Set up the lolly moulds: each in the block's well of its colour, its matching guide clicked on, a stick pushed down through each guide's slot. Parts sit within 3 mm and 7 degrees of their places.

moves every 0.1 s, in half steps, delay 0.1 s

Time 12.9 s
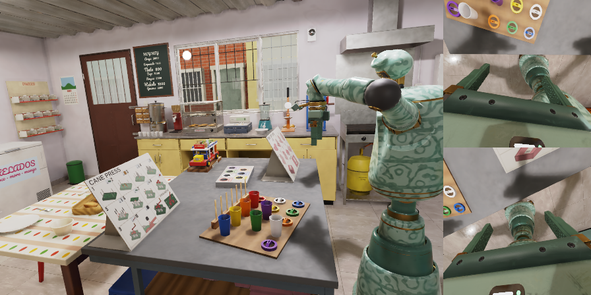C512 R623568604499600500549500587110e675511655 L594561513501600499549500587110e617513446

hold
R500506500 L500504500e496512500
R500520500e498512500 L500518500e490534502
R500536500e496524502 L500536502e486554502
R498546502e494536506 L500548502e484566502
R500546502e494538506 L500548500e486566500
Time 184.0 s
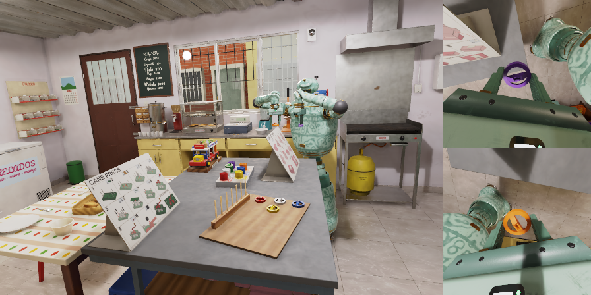C512 R602577770500600500401500487053e580535837 L639577731499600500568501574054e693543686

B521448556
B519451553
B518455550
B516458545
B514462541
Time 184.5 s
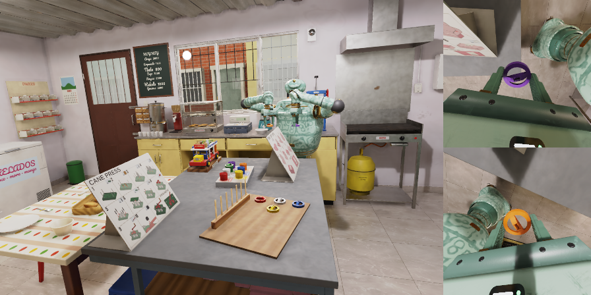C512 R590577767500600500406500467053e554535828 L634577737500600500551501586054e696543705

B513466537
B512470532
B510474528
B507479523
B505483518
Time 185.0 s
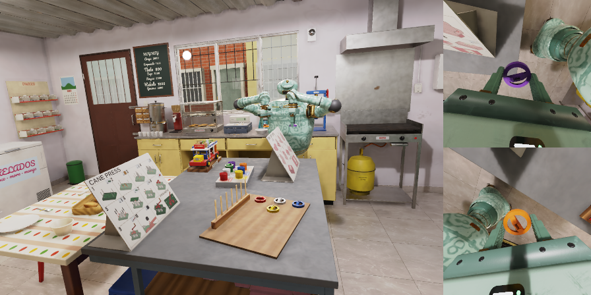C512 R583577764500600500411500455053e538535819 L631577740500600500539500592054e696543717

B504488513
B503493508
hold
hold
hold
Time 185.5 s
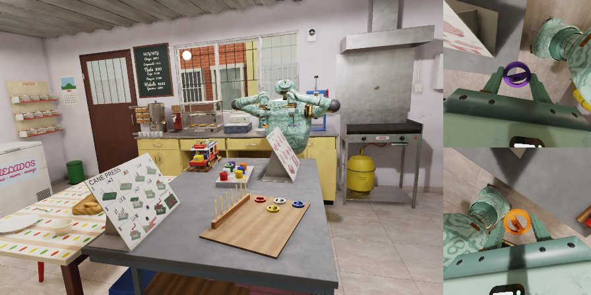C512 R581577763500600500412500452053e534535816 L630577741500600500536500593054e696543720

hold
hold
hold
hold
hold
B501498499
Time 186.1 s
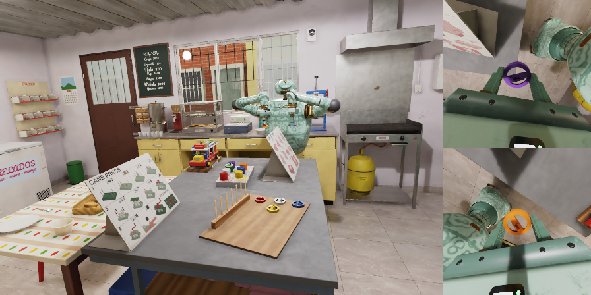C512 R581577763500600500412500452053e534535816 L630577741500600500536501593054e696543720

B503495499
B506492498
B508489497
B510486496
B512483495
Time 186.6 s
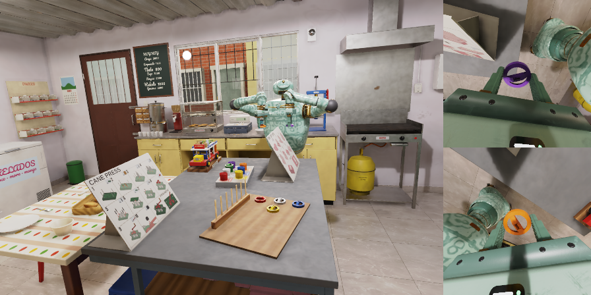C512 R576577764500600500412500453053e530535817 L624577741500600500537501593054e691543720

B514481494
B516478493
B518476492
B519473492
B520471492
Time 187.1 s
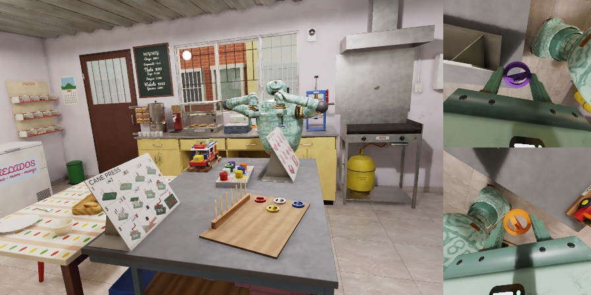C512 R559577765500600500411500455053e515535820 L607577741500600500539501592054e674543719

B522470491
B523468490
B524467490
B525466490
B525465489
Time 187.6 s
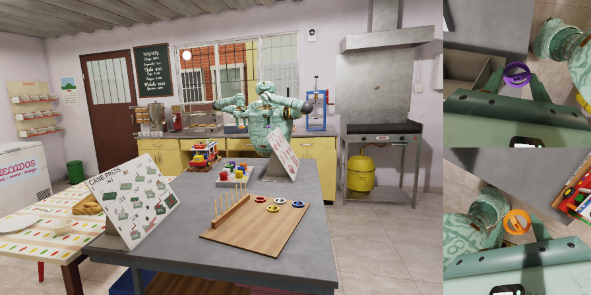C512 R534577769500600500409500458053e493535825 L581577743500600500543501590054e648543718

B525464489
B525465489
B525465490
B525465490
B525465490
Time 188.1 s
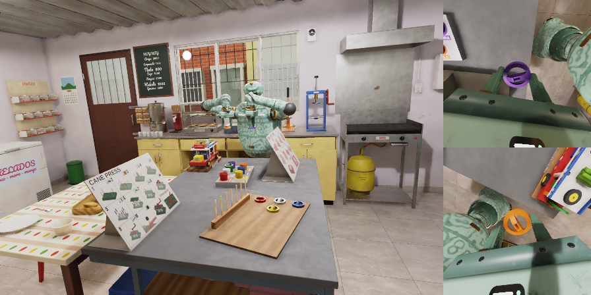C512 R507577774500600500408500462053e468535831 L553577746500600500546501589054e619543719

B524467490
B523468490
B522469490
B521471491
B519473492
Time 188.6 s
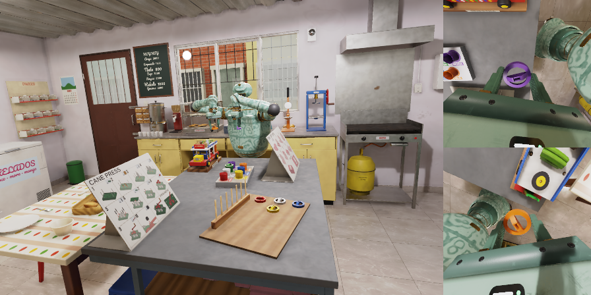C512 R482577780500600500406500466053e445535839 L527577750500600500550501587054e591543720

B517475493
B516478493
B515480494
B513483495
B510486496
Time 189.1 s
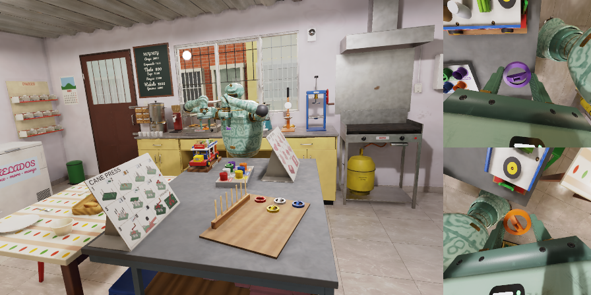C512 R464577784500600500405500468053e429535844 L508577753500600500552501585054e571543722

B508489496
B506491497
B504494499
hold
hold
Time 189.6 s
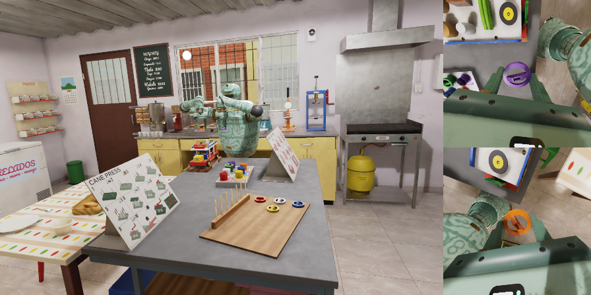C512 R458577786500600500405500469053e421535847 L501577755500600500553501585054e563543723

hold
hold
hold
hold
hold
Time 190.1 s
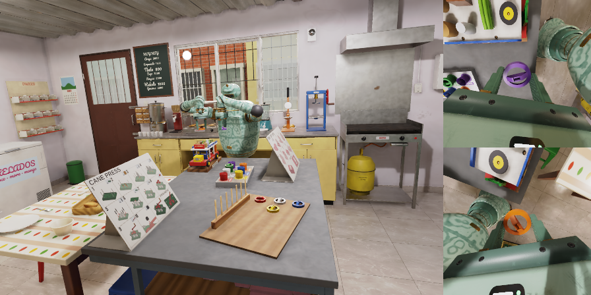C512 R458577786500600500405500469053e421535847 L502577755500600500553501585054e563543723

L502506484498502498500
L503516464496502496500e512504498
L506530438494502494500e522510497
L508538414492504492500
L511544402490506490500
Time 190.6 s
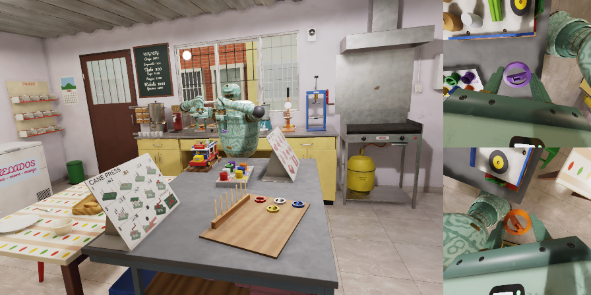C512 R458577786500600500405500469053e421535847 L503582744504600497555501584054e565544722

L509546398488508490500e516522496
L509546398488508490500
L509546398488506488500
L509548398488506488500
L509546398488506490500
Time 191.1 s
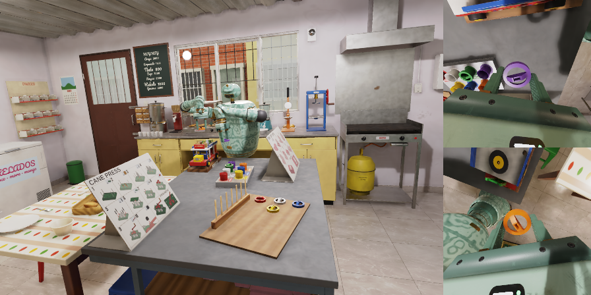C512 R458577786500600500405500469053e421535847 L506595716515598488560501580054e569552721

L509546398488506490500
L509546398488508488500
L507546400488508488500
L507542406490506490500
L508532430492504492500e476538505
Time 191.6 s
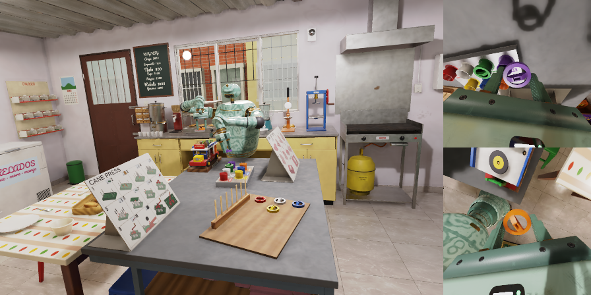C512 R458577786500600500405500469053e421535847 L509608689525594479565500576054e564563721

L505522456494504496500
L501510480496502498500
L500500494
hold
hold
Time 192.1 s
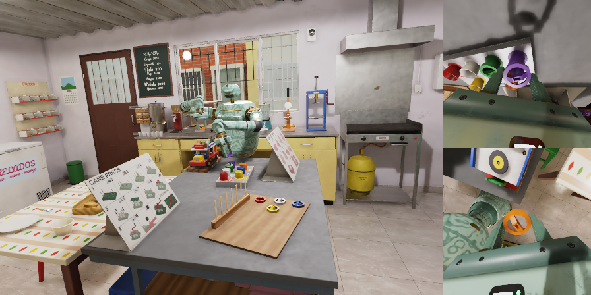C512 R458577786500600500405500469053e421535847 L510612680528593475566500575054e560568722

L504508496
L510516490500502500500
L512518488
L512518490
L508522494
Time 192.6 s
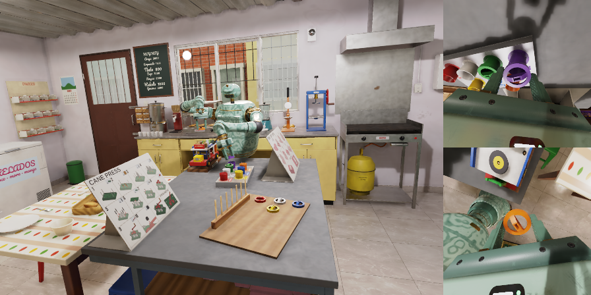C512 R458577786500600500405500469053e421535847 L512616678528593475567500574054e561570722

L502526496
L504520496500500502500
L508506494502500506500
L506500496512500514500
L504500498519500521500
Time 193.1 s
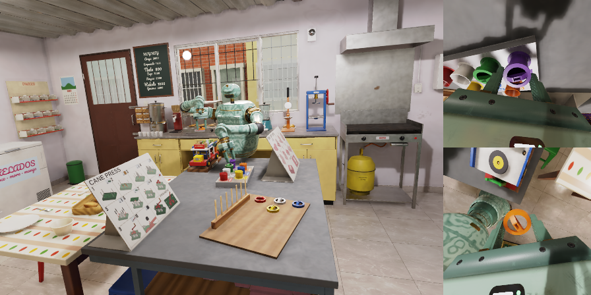C512 R458577786500600500405500469053e421535847 L513620676525594477567501574054e563573723

L502502498523502525500
L502504500523502527500
L500508502521500525500
L498512502517500519500
L498522504510500510500
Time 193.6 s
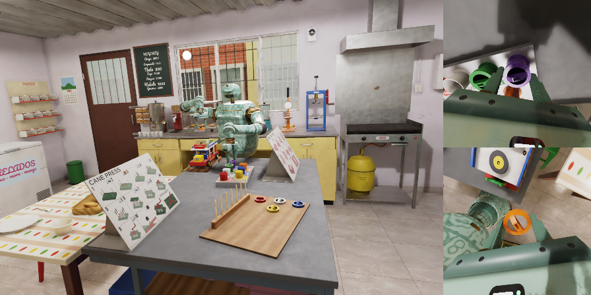C512 R458577786500600500405500469053e421535847 L514622676502600497567500574054e568574723

L498532502
L500530500
L500528500
hold
hold
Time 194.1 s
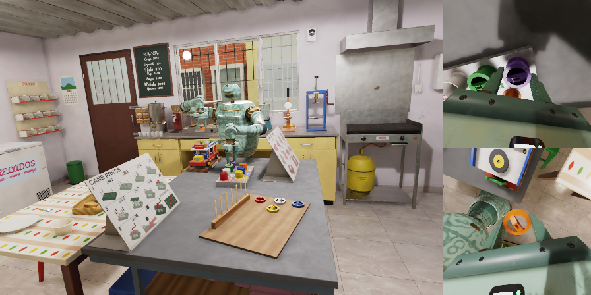C512 R458577786500600500405500469053e421535847 L513623677499600499567501574054e568575723

R488500502500504500500 L500514500500500500500
R474500509500512500500 L500502502500500500515
R453498521500520500500 L500500502
R435498532500528500500 L500496502
R427498538502532500500 L500480502
